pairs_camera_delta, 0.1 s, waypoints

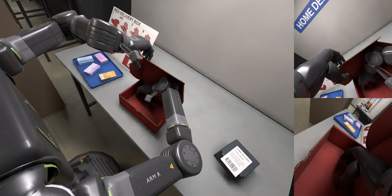R -20 15 780, -15 63 76, -69 -61 37, 80, tips 13 -1 125, 21 93 126, 4 94 124, -12 96 121, -28 97 106. L -13 -150 565, 13 41 90, -69 69 -22, 41, tips 15 -18 124, 21 -74 125, 4 -74 125, -12 -76 121, -28 -78 109. Base. Camera 635, 11 -62 -78

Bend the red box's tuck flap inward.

R: position x=+0 y=+8 z=+4 rotation rx=-0.9 ry=+0.2 rz=-0.1 grip=+1 thumb thumb_x=+2 thumb_y=+1 thumb_z=+0 index index_x=+0 index_y=+2 index_z=+0 middle middle_x=+0 middle_y=+1 middle_z=+1 ring ring_x=+0 ring_y=+0 ring_z=+0 little little_x=+0 little_y=+0 little_z=+0 | L: position x=-5 y=-12 z=-30 rotation rx=+1.4 ry=+1.3 rz=-0.9 grip=-1 thumb thumb_x=+0 thumb_y=+0 thumb_z=+0 index index_x=+0 index_y=+1 index_z=+1 middle middle_x=+0 middle_y=+1 middle_z=+0 ring ring_x=+0 ring_y=+0 ring_z=+0 little little_x=+0 little_y=+0 little_z=+0 | base forward=+0 left=+0 turn_left=+0.0
